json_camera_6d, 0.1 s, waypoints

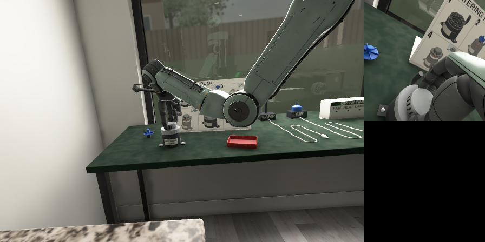R -56 10 864, 9 97 25, 36 -26 90, 51, tips 20 18 149, 30 89 150, 8 89 150, -13 49 80. Base. Camera 1104, -9 -96 -25
{"arm": {"position": [-0.056, 0.010, 0.864], "rotation": [-0.930, -0.008, 0.366, 0.356, -0.261, 0.897], "gripper": 0.051, "thumb": [0.020, 0.018, 0.149], "index": [0.030, 0.089, 0.150], "middle": [0.008, 0.089, 0.150], "ring": [-0.013, 0.049, 0.080]}, "base": [0.000, 0.000, 0.000]}

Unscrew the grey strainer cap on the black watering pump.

{"arm": {"position": [-0.056, 0.011, 0.864], "rotation": [-0.960, 0.017, 0.279, 0.265, -0.261, 0.928], "gripper": 0.037, "thumb": [0.020, 0.035, 0.147], "index": [0.030, 0.084, 0.149], "middle": [0.008, 0.083, 0.148], "ring": [-0.013, 0.049, 0.078]}, "base": [0.001, 0.000, 0.000]}
